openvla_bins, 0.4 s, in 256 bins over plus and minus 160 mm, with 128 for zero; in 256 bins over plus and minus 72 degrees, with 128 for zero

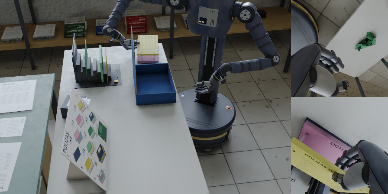R -51 -359 2331, 100 -3 -5, 5 72 70, 6, tips 15 37 124, 20 58 126, 3 59 125, -12 59 121, -27 55 109. L 322 -56 2171, -97 12 21, -23 -78 -59, 24, tips 15 -28 124, 21 -66 125, 4 -66 125, -12 -67 122, -28 -69 109. Base. Camera 2046, -2 -78 -62

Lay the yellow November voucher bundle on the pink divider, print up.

125 131 131 128 128 128 0 128 128 128 128 128 128 128 128 128 128 128 128 128 128 128 128 128 128 128 128 128 64 128 128 128 128 128 128 128 128 128 128 128 128 128 128 128 128 128 128
